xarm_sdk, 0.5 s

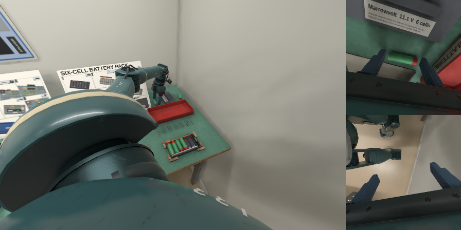R 242 -137 232, -2 18 -98, 99 17 1, 110. L 389 668 26, -26 5 -97, -17 -99 -1, 74. Base. Head 53 42. Camera 79 67 490, 44 59 -67, 80 -60 0
right.set_servo_cartesian([241.7, -136.6, 232.5, 179.6, -10.3, 99.9])
right.set_gripper_position(850)
left.set_servo_cartesian([389.1, 668.0, 26.1, -179.5, 15.2, -9.5])
left.set_gripper_position(572)
base.move(0.0, 0.0, 0.0)
head.move(53.1, 42.3)

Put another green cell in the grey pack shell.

left.set_servo_cartesian([390.2, 667.9, 23.5, -179.4, 15.1, -9.6])
left.set_gripper_position(410)
base.move(-0.2, -0.1, 0.0)
head.move(52.9, 42.3)
